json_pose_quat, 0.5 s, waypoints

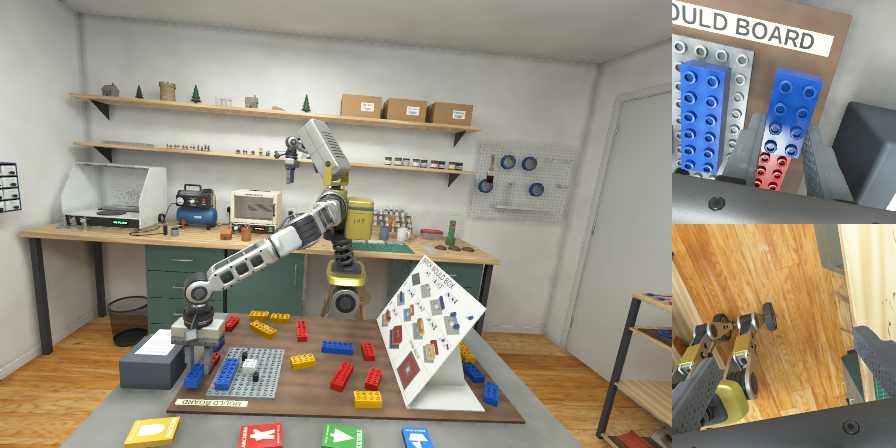R 297 -358 1283, 0 0 -100, 0 -100 0, 110. L 337 651 868, 0 0 -100, 100 3 0, 30. Base. Camera 23 1321 1379, 0 -98 -18, -100 -2 7
{"right": {"position": [0.297, -0.358, 1.283], "rotation": [0.001, 1.000, 0.000, 0.000], "gripper": 0.110}, "left": {"position": [0.337, 0.651, 0.868], "rotation": [0.001, -0.696, -0.718, -0.003], "gripper": 0.030}, "base": [0.000, 0.000, 0.000]}

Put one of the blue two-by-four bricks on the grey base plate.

{"left": {"position": [0.299, 0.581, 0.908], "rotation": [0.001, -0.693, -0.721, -0.003], "gripper": 0.000}}
